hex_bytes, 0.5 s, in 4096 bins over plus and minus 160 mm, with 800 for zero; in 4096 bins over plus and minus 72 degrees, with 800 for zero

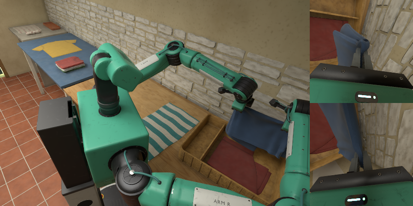R 603 552 569, 37 80 46, 50 -60 63, 10. L 445 553 694, 37 81 45, 51 -59 63, 7. Base. Camera 915, 2 62 79, 100 -4 0

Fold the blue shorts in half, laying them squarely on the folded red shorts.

80B802809800800800F1B8098017FB7FB803802F58800800800
